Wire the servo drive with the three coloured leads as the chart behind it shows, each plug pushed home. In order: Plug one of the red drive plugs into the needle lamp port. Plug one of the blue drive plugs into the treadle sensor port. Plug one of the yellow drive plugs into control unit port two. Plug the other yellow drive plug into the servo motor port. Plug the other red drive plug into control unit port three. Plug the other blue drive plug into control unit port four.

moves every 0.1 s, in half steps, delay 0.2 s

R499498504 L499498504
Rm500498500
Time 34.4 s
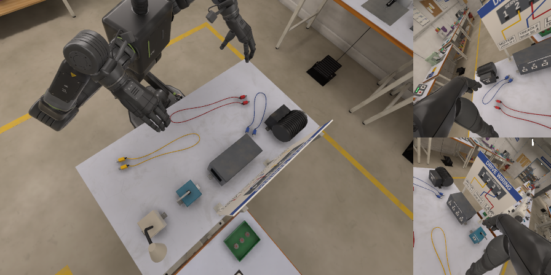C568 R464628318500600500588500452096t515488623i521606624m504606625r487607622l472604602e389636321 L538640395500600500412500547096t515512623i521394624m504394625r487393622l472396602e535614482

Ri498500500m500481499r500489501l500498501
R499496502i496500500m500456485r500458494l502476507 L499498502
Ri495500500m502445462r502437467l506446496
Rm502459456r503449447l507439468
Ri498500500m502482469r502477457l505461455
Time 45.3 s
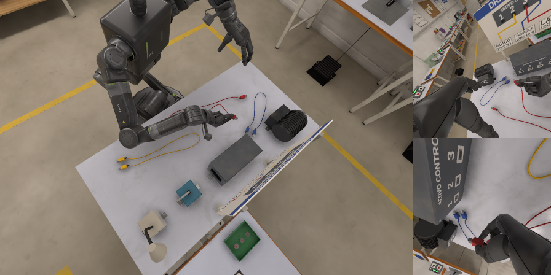C568 R541697351593504537495600502002t515535624i516560625m506545563r490543555l478542551e429702326 L534640390500600500413500549096t515512623i521394624m504394625r487393622l472396602e533613477

B488449467
B487443464
B486439461
B486439460
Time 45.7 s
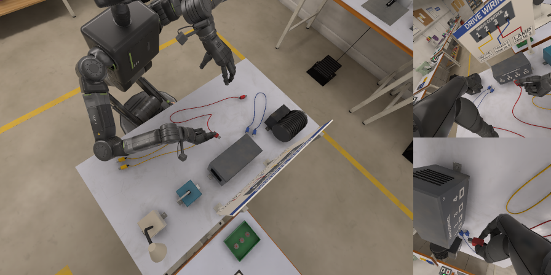C568 R517697325596503528496600502002t515535624i516560625m506545563r490543555l478542551e406702312 L513640364500600500418500557096t515512623i521394624m504394625r487393622l472396602e522613454

B485438460
B486438461
B486440462
B487444464
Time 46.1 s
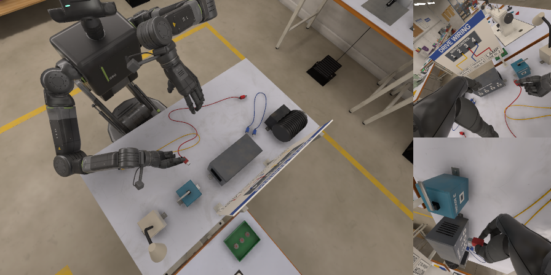C568 R482697294599503516496600503002t515535624i516560625m506545563r490543555l478542551e371702296 L483640334500600500425500567096t515512623i521394624m504394625r487393622l472396602e503613422

B489451468
B491458472
B492465477
B494474483
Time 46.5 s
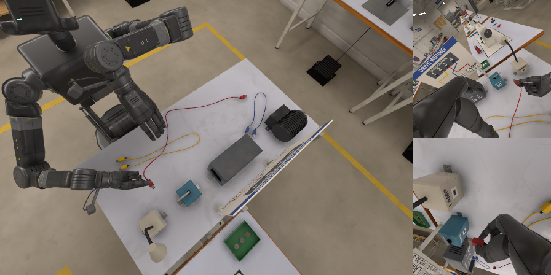C568 R446697270600503505497600503002t515535624i516560625m506545563r490543555l478542551e331702283 L451640309500600501433500575096t515512623i521394624m504394625r487393622l472396602e478613391

R501496504500502500500 B497483490
B499492495
R503498503
hold
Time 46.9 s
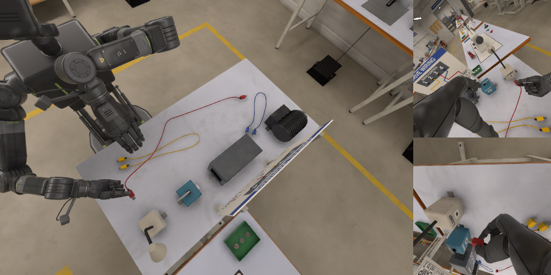C568 R434697263600503501497600504002t515535624i516560625m506545563r490543555l478542551e321702280 L441640302500600500436500577096t515512623i521394624m504394625r487393622l472396602e471614384

hold
hold
hold
hold
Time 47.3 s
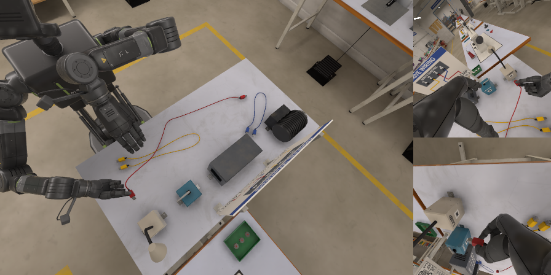C568 R434697263600503501497600504002t515535624i516560625m506545563r490543555l478542551e320702280 L441640302500600500436500577096t515512623i521394624m504394625r487393622l472396602e470613383

hold
hold
hold
R503512495
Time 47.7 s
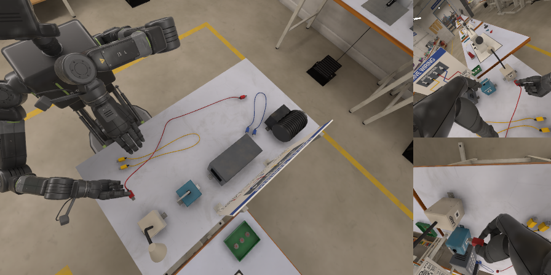C568 R434697263600503501497600504002t515535624i516560625m506545563r490543555l478542551e320702280 L441640302500600500436500577096t515512623i521394624m504394625r487393622l472396602e470613383

R508528486
R514546477
R520556470
R525558467500498500500
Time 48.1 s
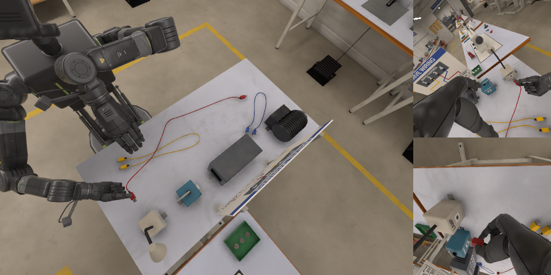C568 R436702260600503501497600504002t515535624i516560625m506545563r490543555l478542551e320704281 L441640302500600500436500577096t515512623i521394624m504394625r487393622l472396602e470613383

R526554465
R523540469
R519526474
R512510485
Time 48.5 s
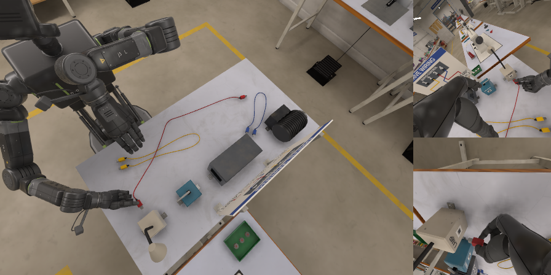C568 R440713254600503502497600504002t515535624i516560625m506545563r490543555l478542551e324706282 L441640302500600500436500577096t515512623i521394624m504394625r487393622l472396602e470613383

R506502493
R504498499
R504498499
hold
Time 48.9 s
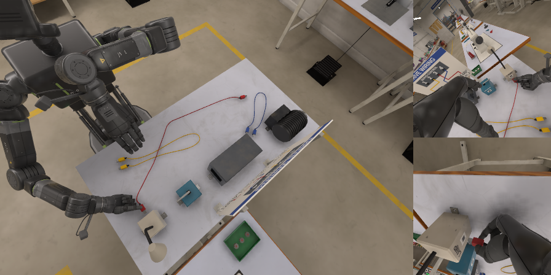C568 R443715250600503502497600504002t515535624i516560625m506545563r490543555l478542551e328707283 L441640302500600500436500577096t515512623i521394624m504394625r487393622l472396602e470613383

hold
hold
R501498496501500498500
R503498490502498494500
R503498490
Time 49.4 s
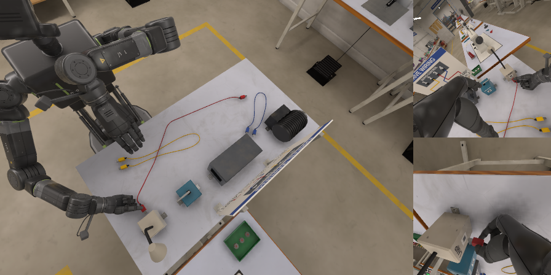C568 R443715250600503502497600504002t515535624i516560625m506545563r490543555l478542551e328707283 L441640302500600500436500577096t515512623i521394624m504394625r487393622l472396602e470613383

R504498493
R505498495
R507496496
R507496496
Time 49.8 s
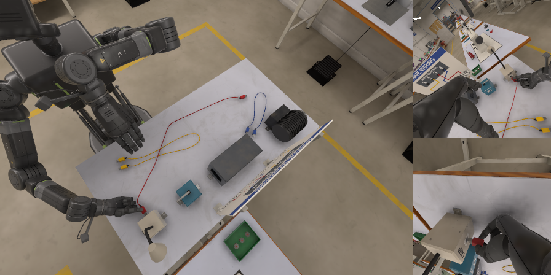C568 R444716248600501503499600505002t515535624i516560625m506545563r490543555l478542551e330707283 L441640302500600500436500577096t515512623i521394624m504394625r487393622l472396602e470613383

R506494493502500501500
hold
hold
hold
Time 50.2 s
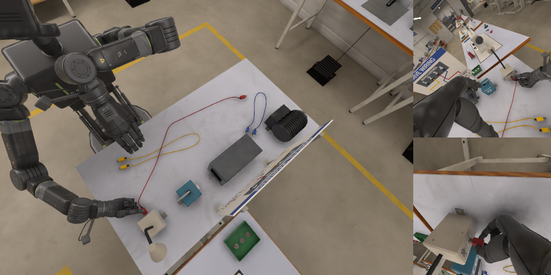C568 R445716247600501503499600505002t515535624i516560625m506545563r490543555l478542551e331706283 L441640302500600500436500577096t515512623i521394624m504394625r487393622l472396602e470613383

hold
R505496497t504522491i504478491m500500501r500500501l500500501
R508496494499502498500t506533484i507468484
R508496492t506534483i507467483
R506496493501500498500l501500500
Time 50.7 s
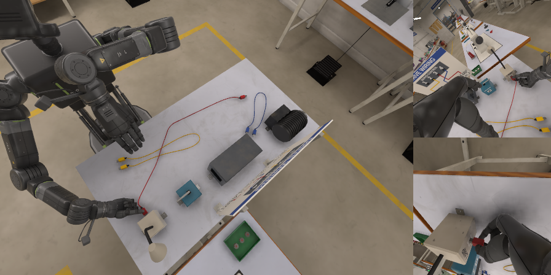C568 R445715246600501503499600506001t515536624i516560625m507545563r490543556l478542551e332706282 L441640302500600500436500577096t515512623i521394624m504394625r487393622l472396602e470613383

R506494493502500499500m500500499r500500499
R508492494i507466482
hold
hold
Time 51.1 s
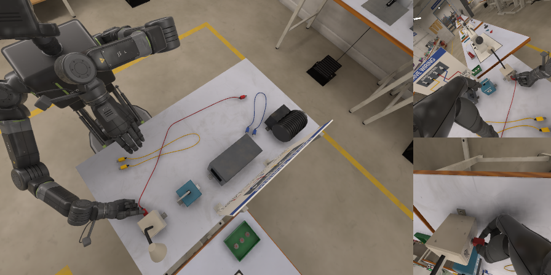C568 R446716246600500503500600507000t513537623i516560625m507545563r490543556l478542551e333706282 L441640302500600500436500577096t515512623i521394624m504394625r487393622l472396602e470613383

R508492494501502498500
R508490492502502499500
R511488490
R511486490501502498500
